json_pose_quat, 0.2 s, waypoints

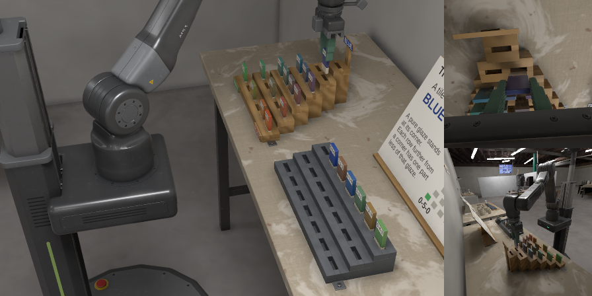R 664 245 995, 0 0 -100, 1 -100 0, 35. Base. Camera 88 -1206 1802, 14 79 -59, 98 -20 -3
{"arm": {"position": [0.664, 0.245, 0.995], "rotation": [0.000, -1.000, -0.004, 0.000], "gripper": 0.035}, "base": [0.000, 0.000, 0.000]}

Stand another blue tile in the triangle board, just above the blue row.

{"arm": {"position": [0.663, 0.243, 0.995], "rotation": [0.000, -1.000, -0.002, 0.000], "gripper": 0.000}}
